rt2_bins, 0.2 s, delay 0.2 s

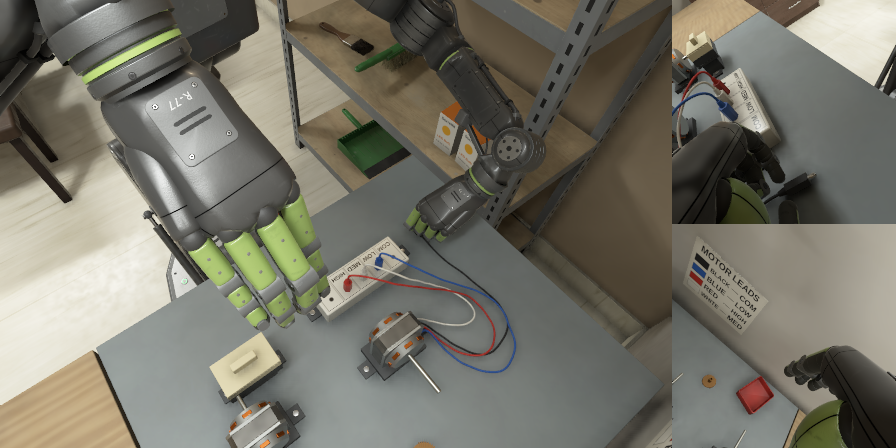R 548 -176 458, 0 0 -100, 100 0 0, 96, tips 15 -12 123, 21 106 124, 4 106 125, -13 107 122, -28 104 102. L 488 182 25, -18 4 -98, 21 98 0, 8, tips 18 -31 107, 18 -64 108, 7 -44 74, -10 -40 66, -21 -39 60. Base. Camera 719 -254 754, -40 36 -84, 69 73 -2

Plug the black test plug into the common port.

0 128 128 128 128 128 128 0 128 128 128 128 128 128 128 128 128 128 128 128 128 128 128 131 121 116 128 128 130 234 128 128 128 128 128 128 128 128 128 128 128 128 128 128 128 128 128 128
